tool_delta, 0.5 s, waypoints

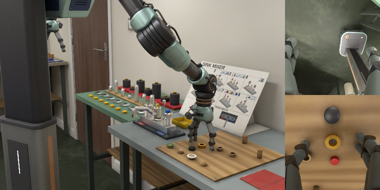R 231 507 1292, 0 100 0, -54 0 84, 90, tips 0 -53 150, 12 53 151, -12 53 151. L -474 209 1869, 0 100 0, 87 0 -50, 126, tips 0 75 145, 12 -74 147, -12 -74 147. Base. Camera 531, 0 24 97, 100 0 0

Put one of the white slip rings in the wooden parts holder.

R500500500500500500536t500478495i500520496m500521496 L500500500500500500500 B500500500
